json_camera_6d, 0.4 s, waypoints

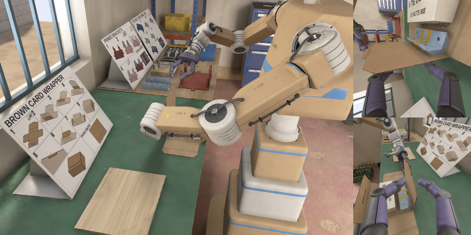R 4 -172 1157, -45 77 -46, -87 -27 40, 25, tips 0 -21 146, 0 21 147. L -50 -2 1096, 8 -13 99, -1 99 13, 50, tips 0 34 146, 0 -33 147. Base. Camera 664, 2 -85 -52
{"right": {"position": [0.004, -0.172, 1.157], "rotation": [-0.186, -0.583, -0.791, -0.874, -0.269, 0.404], "gripper": 0.025, "thumb": [0.000, -0.021, 0.146], "index": [0.000, 0.021, 0.147]}, "left": {"position": [-0.050, -0.002, 1.096], "rotation": [0.997, 0.021, -0.081, -0.011, 0.991, 0.130], "gripper": 0.050, "thumb": [0.000, 0.034, 0.146], "index": [0.000, -0.033, 0.147]}, "base": [0.000, 0.000, 0.000]}

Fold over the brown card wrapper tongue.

{"right": {"position": [-0.015, -0.140, 1.129], "rotation": [-0.196, -0.585, -0.787, -0.870, -0.267, 0.415], "gripper": 0.026, "thumb": [0.000, -0.021, 0.146], "index": [0.000, 0.021, 0.147]}, "left": {"position": [-0.051, -0.002, 1.095], "rotation": [0.997, 0.015, -0.080, -0.004, 0.992, 0.129], "gripper": 0.049, "thumb": [0.000, 0.033, 0.146], "index": [0.000, -0.033, 0.147]}, "base": [0.000, 0.000, 0.000]}
